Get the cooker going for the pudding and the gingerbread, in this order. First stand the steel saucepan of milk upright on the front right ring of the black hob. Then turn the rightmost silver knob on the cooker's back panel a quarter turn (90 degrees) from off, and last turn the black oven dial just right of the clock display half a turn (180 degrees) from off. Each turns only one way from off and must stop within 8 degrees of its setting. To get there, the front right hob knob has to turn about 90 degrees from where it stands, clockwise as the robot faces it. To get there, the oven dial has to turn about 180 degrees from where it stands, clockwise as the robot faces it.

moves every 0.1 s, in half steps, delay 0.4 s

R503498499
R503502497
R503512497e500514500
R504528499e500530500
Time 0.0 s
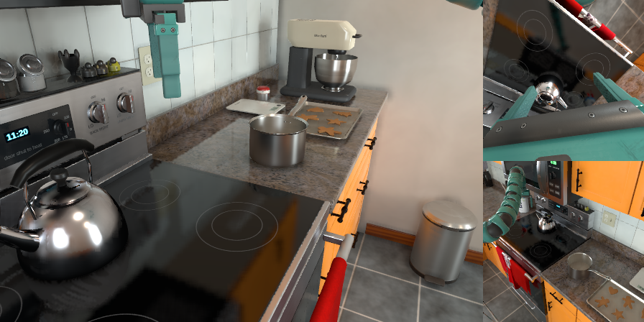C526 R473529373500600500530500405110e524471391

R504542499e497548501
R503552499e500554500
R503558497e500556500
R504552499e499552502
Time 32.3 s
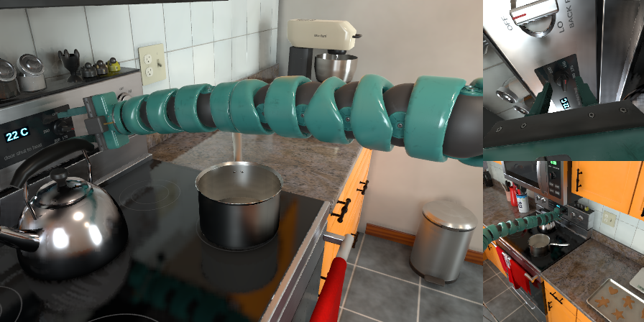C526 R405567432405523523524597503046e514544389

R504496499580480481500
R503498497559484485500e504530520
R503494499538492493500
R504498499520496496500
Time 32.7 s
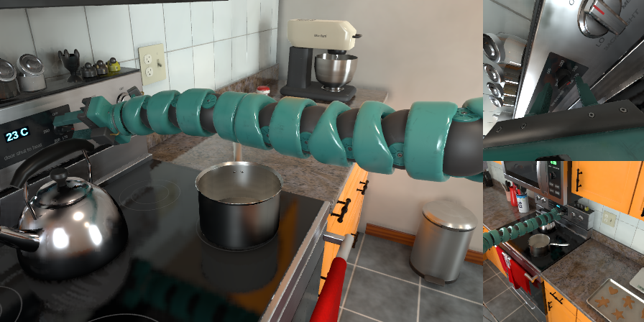C526 R405567432405523523532564569046e516552391

hold
hold
R503496499
R503496499500500500460
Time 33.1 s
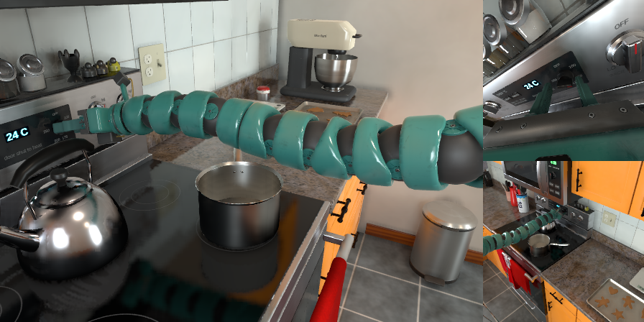C526 R405567432405523523529528591046e517556393

R503496499500500500460
R503498497500500500460
hold
R503496497499500502466
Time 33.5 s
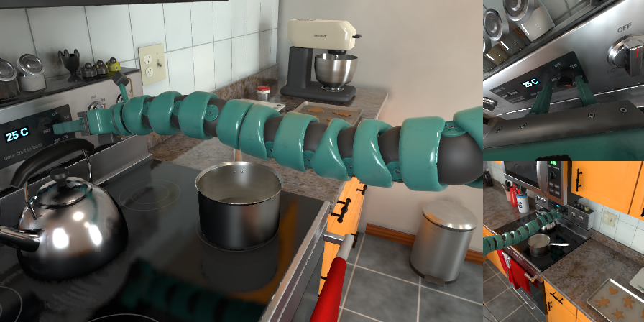C526 R405567432405523523529528592046e517556393

hold
R504496495491502503500
R504496495475504507500
R502496494452510512500
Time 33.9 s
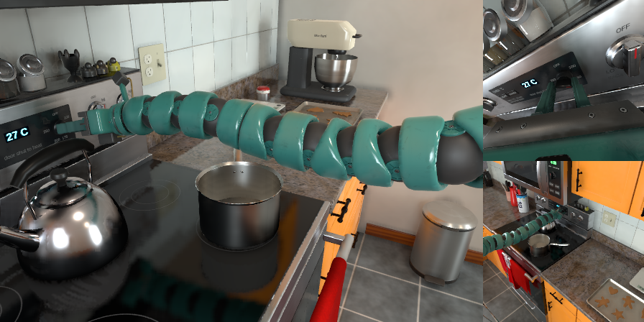C526 R405567432405523523529528592032e517556393

R501496496429516517500
R501496496417520522500
R502496494413520522500
R502496494412520520500
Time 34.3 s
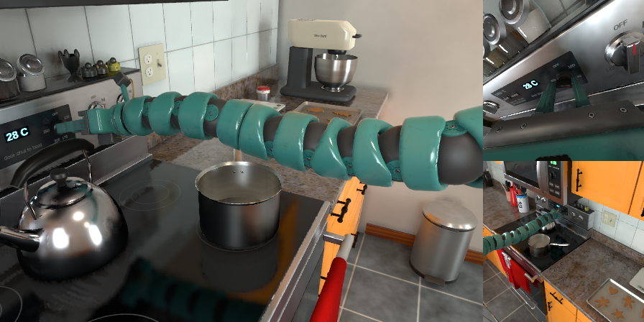C526 R405567432405523523530539587032e517554393

R504496495410520519500
R504496495419520516500
R504496495433516512500
R504496495451510507500
